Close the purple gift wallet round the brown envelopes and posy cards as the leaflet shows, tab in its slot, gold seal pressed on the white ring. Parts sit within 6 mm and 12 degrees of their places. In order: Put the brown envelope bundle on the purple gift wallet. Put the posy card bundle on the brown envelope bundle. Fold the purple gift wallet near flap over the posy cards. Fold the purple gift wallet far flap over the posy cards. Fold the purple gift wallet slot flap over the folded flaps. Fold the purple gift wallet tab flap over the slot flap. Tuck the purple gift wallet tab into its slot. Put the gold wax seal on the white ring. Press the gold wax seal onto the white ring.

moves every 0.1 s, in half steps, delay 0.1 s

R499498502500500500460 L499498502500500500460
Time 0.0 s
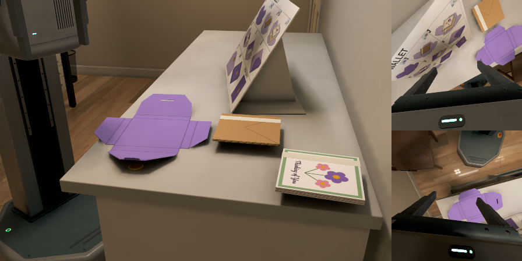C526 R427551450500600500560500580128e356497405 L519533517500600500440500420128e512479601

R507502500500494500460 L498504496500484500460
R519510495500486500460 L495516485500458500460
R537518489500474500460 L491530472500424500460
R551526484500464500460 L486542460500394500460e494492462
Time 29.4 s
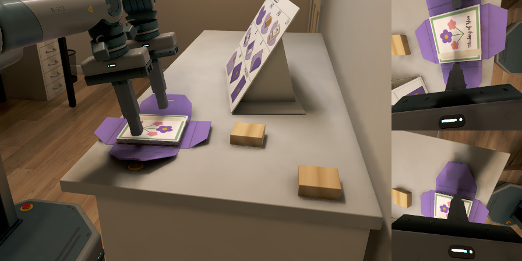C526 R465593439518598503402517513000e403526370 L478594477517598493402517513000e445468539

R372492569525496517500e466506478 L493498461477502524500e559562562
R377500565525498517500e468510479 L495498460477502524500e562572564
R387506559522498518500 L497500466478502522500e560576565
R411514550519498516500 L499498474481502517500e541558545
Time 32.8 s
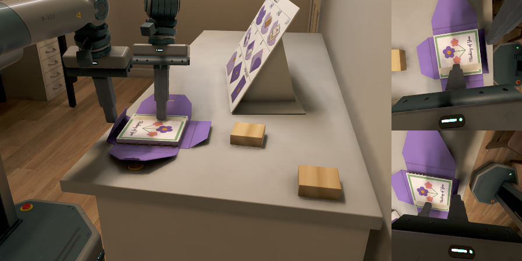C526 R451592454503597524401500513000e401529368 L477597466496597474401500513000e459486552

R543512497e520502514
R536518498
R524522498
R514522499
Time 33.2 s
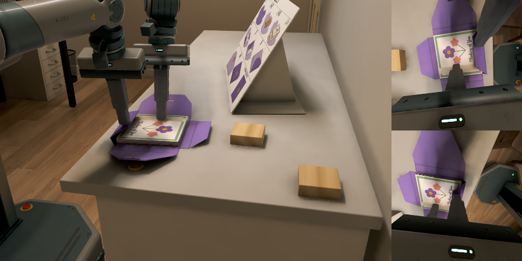C526 R458593453503597524401500513000e404529370 L477597466496597474401500513000e459486552

R507520500
R504514500
R502508501
hold
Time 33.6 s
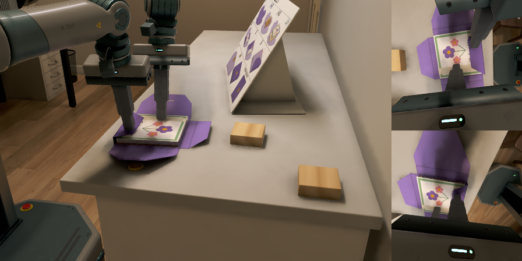C526 R460597453503597524401500513000e404531371 L477597466496597474401500513000e459486552

hold
L513492498
L531480495
L565472487
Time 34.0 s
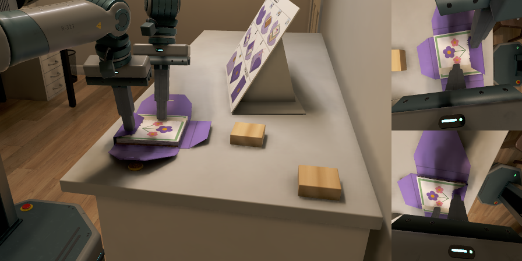C526 R460597453503597524401500513000e404531371 L478597466496597474401500513000e459486552

L589470482
L610478478503500499500
L619490474
L616506475
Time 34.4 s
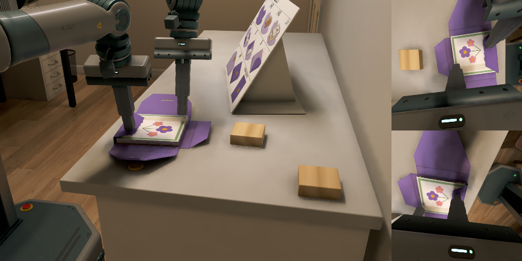C526 R460597453503597524401500513000e404531371 L493593462496597475401499514000e461492551

L603520479
L575530486
L547536490
L521532496
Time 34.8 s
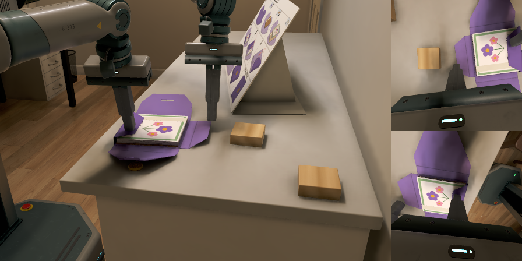C526 R460597453503597524401500513000e404531371 L509596459495597476401499514000e462506542

L507526500
L496516502
L492506502
L489494503
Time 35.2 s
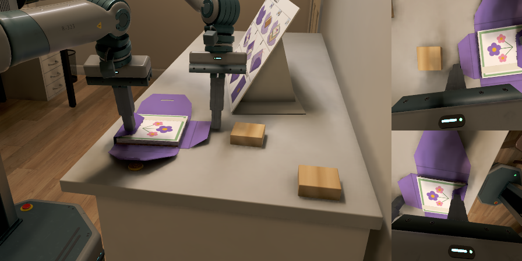C526 R460597453503597524401500513000e404531371 L510601458496597475401499513000e463511540

L488484505
L487476506
L484472504
L478472506
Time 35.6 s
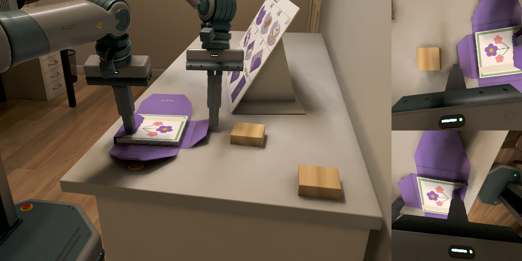C526 R460597453503597524401500513000e404531371 L508598458497597475401500513000e463508541

L474472506
L468478507
L465484508
L466490506
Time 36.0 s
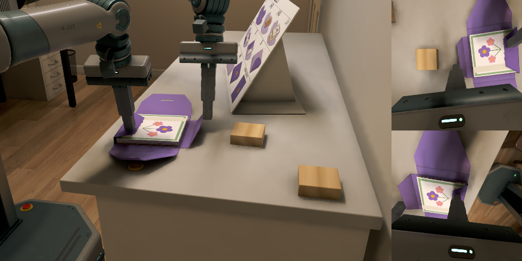C526 R460597453503597524401500513000e404531371 L505594459497597475401500513000e462503544

L468494507
L469492505
L468488507
L464486507
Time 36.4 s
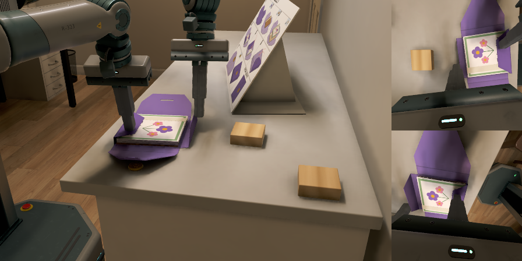C526 R460597453503597524401500513000e404531371 L500593460497597475401500513000e462499546

L459486506
L454492508
L451502509
L454512508
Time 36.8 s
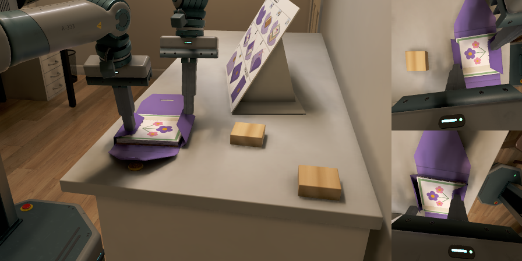C526 R460597453503597524401500513000e404531371 L493592461497597475401500513000e461494548

L462520506
L474524506
R499502502 L484522504
R498496499 L489520503
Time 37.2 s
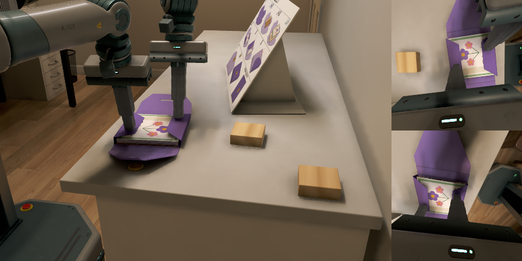C526 R460597453503597524401500513000e404531371 L488595461497597475401500513000e460492549

R500492496 L494514503
R509490492 L495508501
R520490489500500500525
R530494488
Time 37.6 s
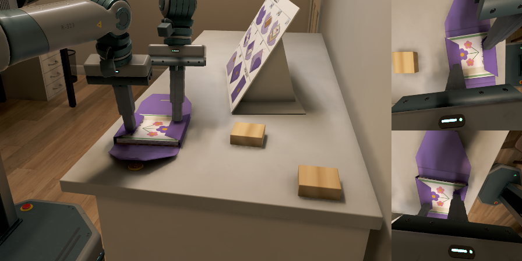C526 R461596452503597524401500513000e404531370 L487597461497597475401500513000e460492549

R535496488500500500540
R535498488500500500524
R533498487500500500533
R533498487
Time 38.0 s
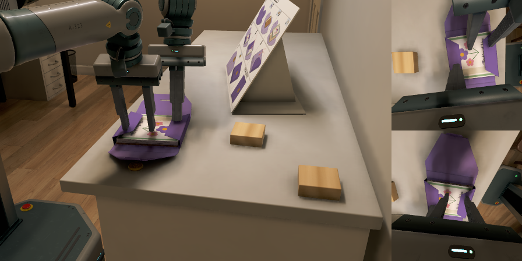C526 R467596449503597524401500513063e406531372 L487597461497597475401500513000e460492549

R530500488498500499524
R523502492
R515504497
R507506500
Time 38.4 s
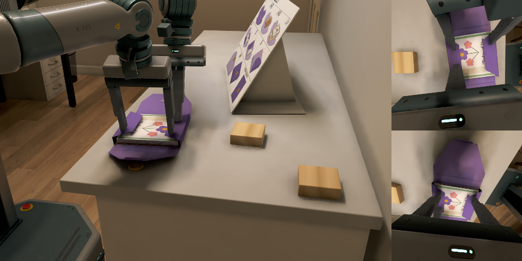C526 R471596447503597524401500513097e407531373 L487597461497597475401500513000e460492549

R503508502
hold
R499504502
hold
hold
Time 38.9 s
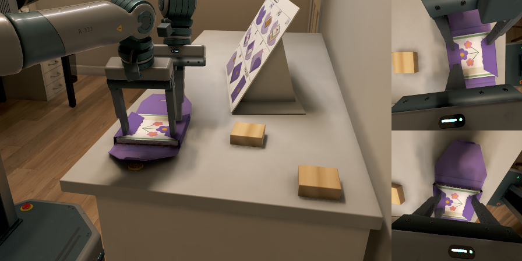C526 R472597447503597524401500513097e408531373 L487597461497597475401500513000e460492549

L495488509499500502500
L493470519496500502500
L489454547492500502500
L486444573490500501540
L480452602487500502540
